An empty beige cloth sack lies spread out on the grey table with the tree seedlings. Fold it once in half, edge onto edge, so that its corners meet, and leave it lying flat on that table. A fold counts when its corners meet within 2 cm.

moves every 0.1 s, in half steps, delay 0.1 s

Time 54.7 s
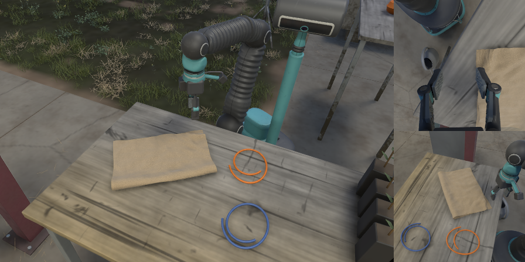C542 R497650445501600500519499402056e558611517

R483512533501498502500
R492506517
hold
hold
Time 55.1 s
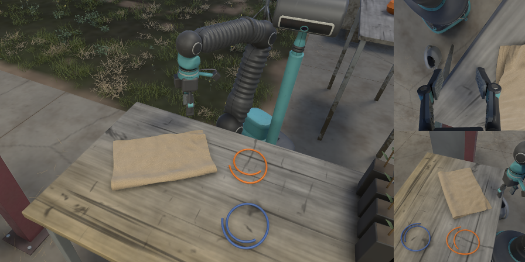C542 R493652453500600499520499402056e563612517

hold
R500502486500500500497
R501504473502498499490
R502506456503498501500
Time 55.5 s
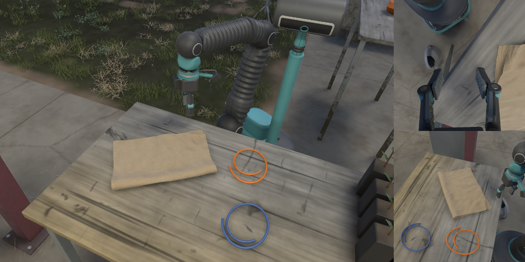C542 R493653451500600500520500402056e562612517

R504506445501500502482
R504510437501500502500
R504510437503498501493
R503508436
